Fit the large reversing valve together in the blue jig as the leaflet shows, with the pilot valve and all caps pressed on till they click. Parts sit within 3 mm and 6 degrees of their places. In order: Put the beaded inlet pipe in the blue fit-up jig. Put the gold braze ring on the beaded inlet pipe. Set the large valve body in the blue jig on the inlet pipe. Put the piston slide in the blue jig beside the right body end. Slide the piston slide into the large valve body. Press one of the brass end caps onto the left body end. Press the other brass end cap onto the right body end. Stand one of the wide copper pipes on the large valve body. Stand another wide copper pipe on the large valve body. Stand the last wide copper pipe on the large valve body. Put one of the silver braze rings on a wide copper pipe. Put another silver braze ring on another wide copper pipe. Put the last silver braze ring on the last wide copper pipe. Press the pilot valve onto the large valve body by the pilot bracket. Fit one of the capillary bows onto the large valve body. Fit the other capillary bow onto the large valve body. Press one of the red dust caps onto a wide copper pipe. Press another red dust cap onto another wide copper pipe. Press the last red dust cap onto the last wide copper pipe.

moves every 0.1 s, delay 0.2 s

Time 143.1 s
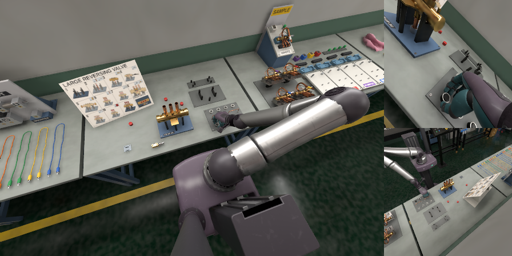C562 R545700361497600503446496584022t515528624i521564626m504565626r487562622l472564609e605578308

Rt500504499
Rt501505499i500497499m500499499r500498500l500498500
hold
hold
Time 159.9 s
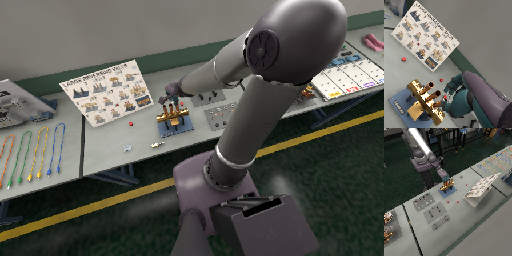C562 R478644363498600505441495580021t515529624i521565625m504565625r487559621l472561609e533527294

R496513499
R500507499
hold
hold
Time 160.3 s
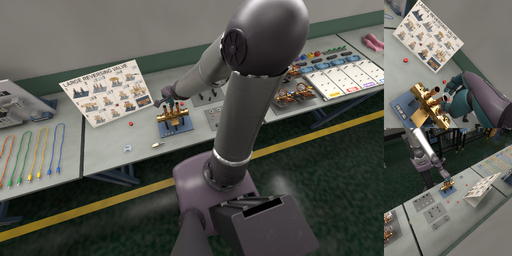C562 R475649362498600504440495580021t515529624i521565625m504565625r487559621l472561609e528528297

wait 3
R502499499
hold
hold
R502499499
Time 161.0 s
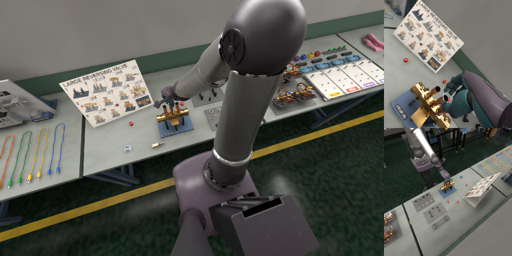C562 R475649362498600504440495580021t515529624i521565625m504565625r487559621l472561609e527528298

hold
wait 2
R501501500
R501502500
hold
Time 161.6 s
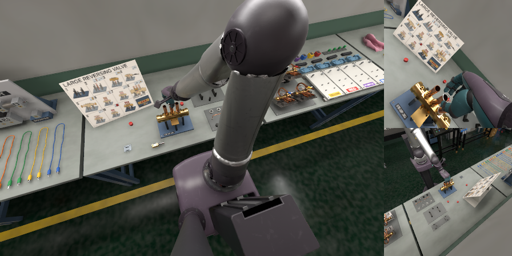C562 R475649362498600504440495580021t515529624i521565625m504565625r487559621l472561609e528528298

R501501499
hold
hold
hold
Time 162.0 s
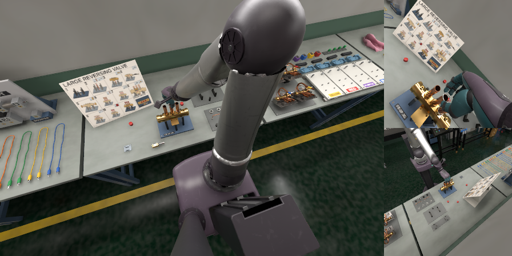C562 R475650362498600504440495580021t515529624i521565625m504565625r487559621l472561609e527528298

R501502500
R501504501499500500500
R501506501
R501507501
R502510500
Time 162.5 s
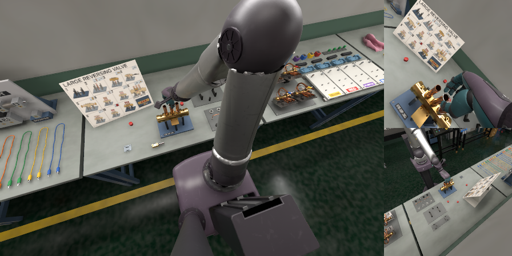C562 R475651363498600504440496580021t515529624i521565625m504565625r487559621l472561609e527529299

R501515499
R502522499
R501527499
R501529499
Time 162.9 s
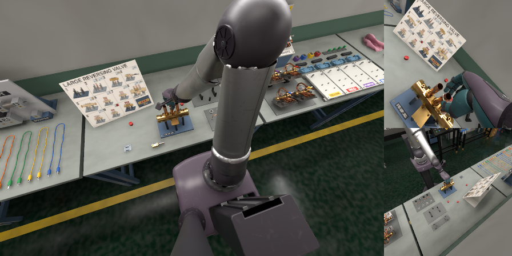C562 R475655363498600503440496580021t515529624i521565625m504565625r487559621l472561609e526530303

R501528499
R501522499
R502515499
R501508499
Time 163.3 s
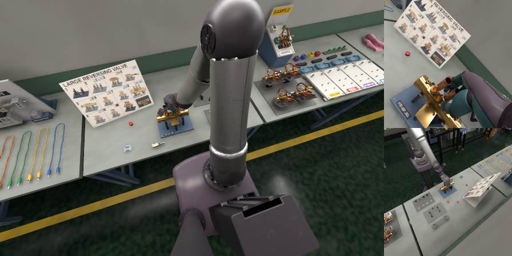C562 R475665363498600503440496580021t515529624i521565625m504565625r487559621l472561609e521534311

R501503499
hold
hold
hold
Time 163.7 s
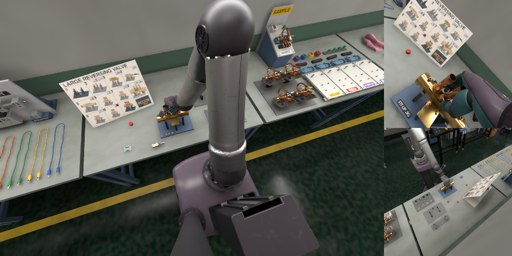C562 R475668363498600503440496580021t515529624i521565625m504565625r487559621l472561609e519536315

Rt500501500
Rt499500500i500500501m500499500
Rt500498500i500502500m500502500r500502500l500502500
Rt500496500i500505500m500505500r500505500l500505500
hold
Rr500509500l500509500
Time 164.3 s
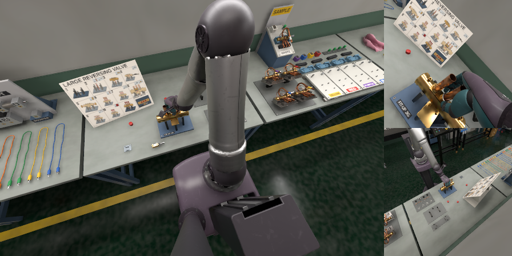C562 R475668363498600503440496580023t515528624i521565626m504566625r487560621l472562609e519536315

hold
Rt500499500
hold
hold
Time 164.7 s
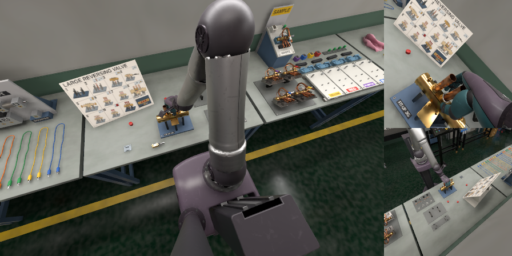C562 R475668363498600503440496580030t515525624i521570626m504570625r487569621l472570609e519536315

hold
R501490499t500498500i500501500m500501500r500501500l501501500
R501480499
R501470499
R501465499l500501500
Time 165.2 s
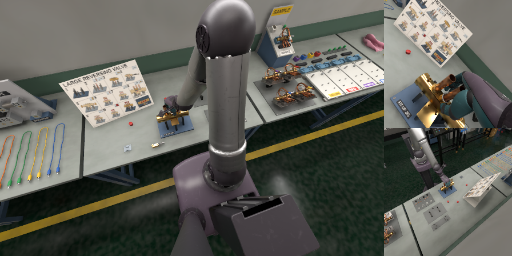C562 R475666363498600503440496580032t515523624i521570626m504571625r487571621l472572609e519536315

R502463500
R503463500
R511470500
R519478500
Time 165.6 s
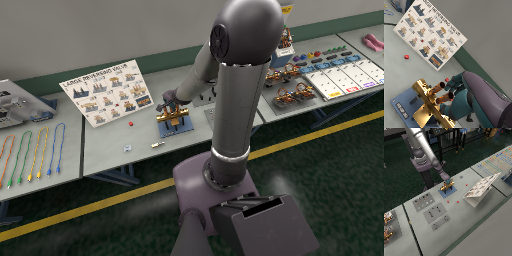C562 R475655363498600504440496580034t514523624i521571626m504571625r487571621l473573609e524531305

R527484500
R531488501
R535492501500501500500
R537496502
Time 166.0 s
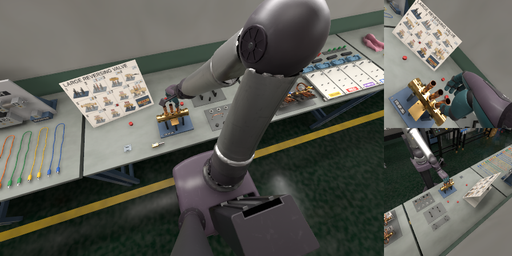C562 R481647363498600504440496580034t514523624i521571626m504571625r487571621l473573609e534528298

R540497502
R544498502500501501500
R549498502
R555499502
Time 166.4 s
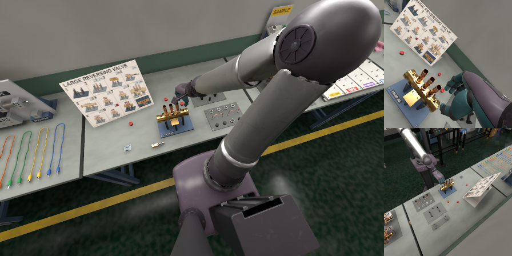C562 R494645364498600504441496581034t514523624i521571626m504571625r487571621l473573609e546529295

R562498504500502500500
R567499503e564524474
R569499503500502500500e563529470
R570500503500502500500e561534467
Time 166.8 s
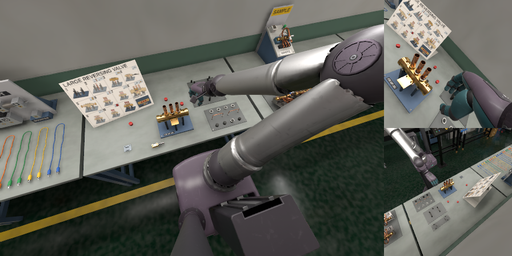C562 R515645365497600503442496582034t514523624i521571626m504571625r487571621l473573609e571535289

R570500503
R569502503
R567506503500501500500
R564516503500502500500
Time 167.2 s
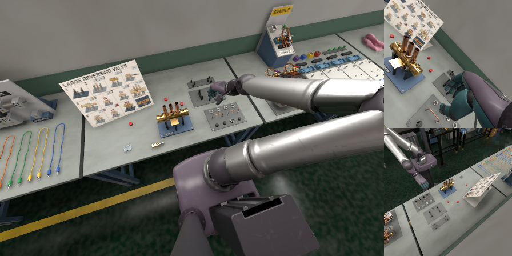C562 R536645367497600504444495582034t514523624i521571626m504571625r487571621l473573609e586544280

R559528503
R549541502
R538552502500501499500
R527560501
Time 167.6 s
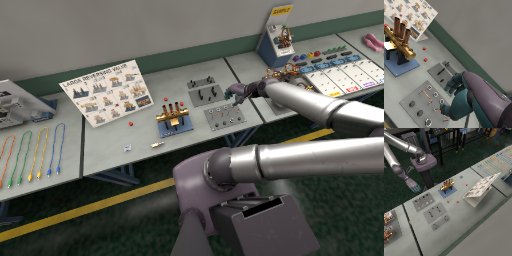C562 R557651368497600504445495583034t514523624i521571626m504571625r487571621l473573609e600557272

R520564501
R515565501
R513563501
R509556500
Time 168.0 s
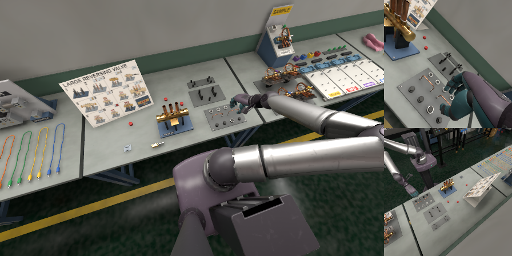C562 R567672369497600504446495584034t514523624i521571626m504571625r487571621l473573609e608570276

R506544500
R502529499
R500515499
hold
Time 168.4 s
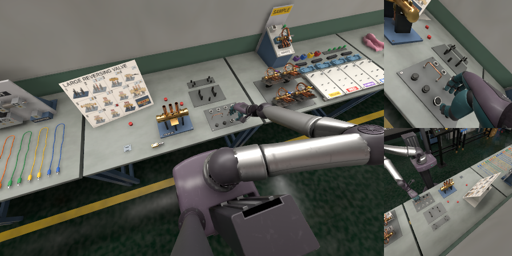C562 R571690369497600504446495584034t514522624i521571626m504571625r487571621l473573609e614583282

hold
hold
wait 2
R498499500
hold
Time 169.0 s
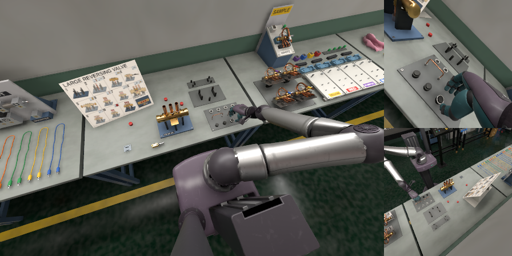C562 R571693369497600504446495584034t514523624i521571626m504571625r487571621l473573609e614585284

hold
hold
R498508499
R498516499
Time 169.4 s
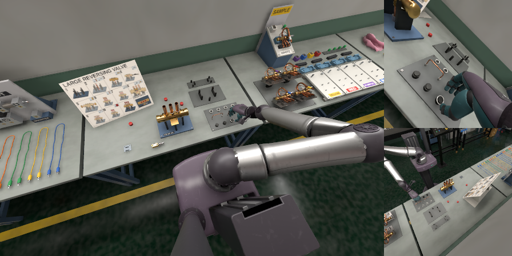C562 R571693369497600504446495584034t514523624i521571626m504571625r487571621l473573609e614585284

R498521499
R499519500
R499513499
hold
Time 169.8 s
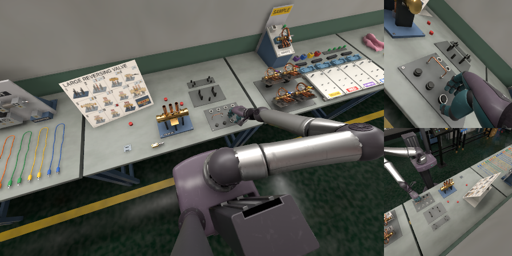C562 R570698369497600504446495584034t514523624i521571626m504571625r487571621l473573609e615588286

hold
hold
Rt501506500i500493500m500494500r500494500l500495500
Rt501502500i500498500m500499500l500494500
Rt501504500i500498500m500499500r500494500l500494500
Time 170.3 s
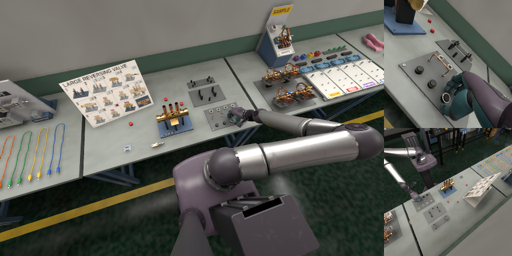C562 R570700369497600504446495584033t514523624i521571626m504571625r487571621l473573609e615590287

Rt500504500i500494500m500495500r500495500l500495500
Rt500504500i500494500m500495500r500495500l500495500
Rt500504500i500494500m500495500l500495500
Rt500499500i500499500m500494500
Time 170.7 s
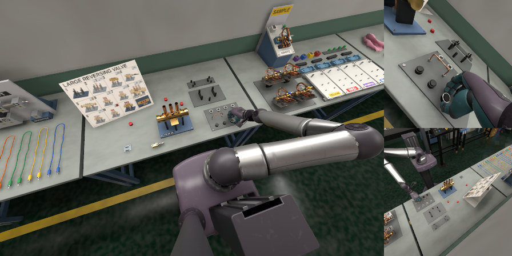C562 R570700369497600504446495584023t515528624i521565626m504566626r487563622l472566609e615590287

Rt500504499i499497499m500499499r500496500l500496500
Rm500500499
Rt500506499i500496499m500500499r500496500l500497500
hold
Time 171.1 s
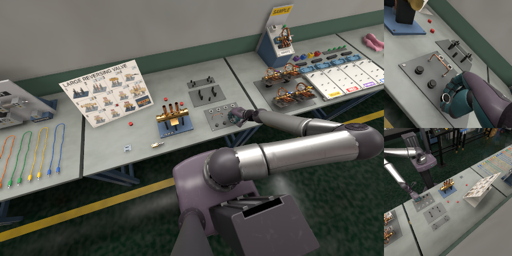C562 R570700369497600504446495584021t515527624i521562626m504563626r487559622l472561609e615590287

hold
hold
R500497500
R500494500
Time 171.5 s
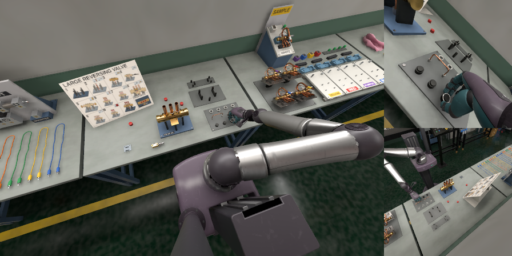C562 R570700369497600504446495584020t515528624i522562626m504564625r487556621l472559609e615590287

R500488500
R499485499
R499488499
hold
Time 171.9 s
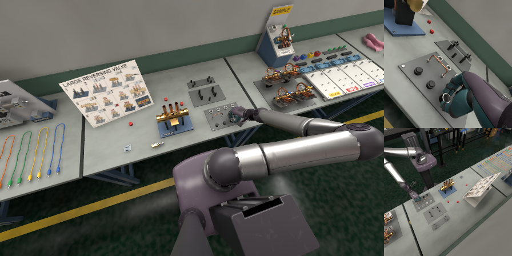C562 R570698369497600504446495584020t515528624i522562626m504564625r487556621l472558609e615589286

hold
hold
R494490499
R489479499
R482463498
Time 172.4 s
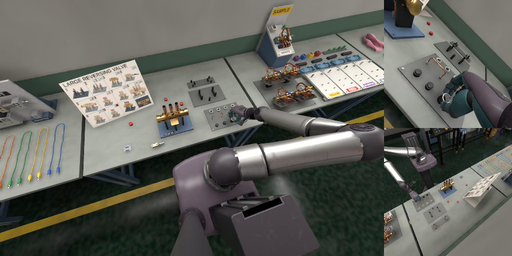C562 R570696369497600504446495584020t515528624i522562626m504564625r487556621l472558609e615587285

R477451498
R472443497
R470439497e477454487
R469438497500499500500e476458483
